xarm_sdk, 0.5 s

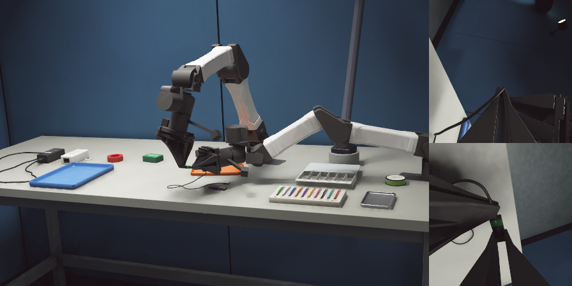R 506 -302 99, 25 -22 -94, 96 19 21, 11. L 495 -263 90, 91 -41 2, -2 0 100, 3. Camera 1815 688 527, -81 -54 -22, -54 84 -5
right.set_servo_cartesian([506.1, -301.9, 99.1, 167.7, 14.9, 98.2])
right.set_gripper_position(124)
left.set_servo_cartesian([494.7, -262.7, 90.2, 89.1, -0.4, 65.9])
left.set_gripper_position(36)

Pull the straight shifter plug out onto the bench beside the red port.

right.set_servo_cartesian([516.3, -339.5, 108.5, 165.7, 21.9, 93.6])
right.set_gripper_position(68)
left.set_servo_cartesian([506.5, -233.7, 86.3, 88.9, -0.1, 73.4])
left.set_gripper_position(0)
